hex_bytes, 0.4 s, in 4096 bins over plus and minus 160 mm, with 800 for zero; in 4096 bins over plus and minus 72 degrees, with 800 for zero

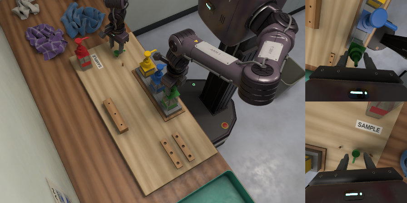R -142 1073 874, -10 99 -6, -77 -4 64, 46. L 112 971 589, 0 100 1, 67 0 74, 47. Base. Camera 1168, 3 88 48, 100 -3 0

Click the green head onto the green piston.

8008008008008008009458078007FF7F980554591C800800800
